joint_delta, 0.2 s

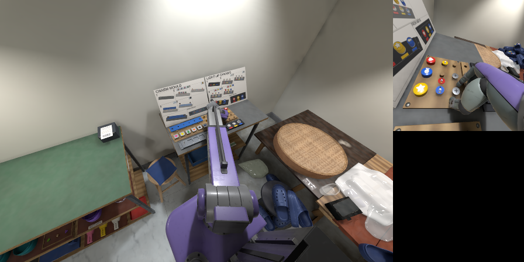R joints 33 78 164 139 63 -75, 598 -478 24, 28 -15 -95, -47 -88 0, 14, tips 15 24 122, 15 70 123, 6 36 87, -9 31 78, -19 33 70. Torso joints 659. Base. Head -31 50. Camera 21 130 814, 54 -33 -77, -52 -85 0

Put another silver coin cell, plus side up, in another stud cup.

R500500501500500500493t500506500i501494500m500500500r500500499l500500501 E500500
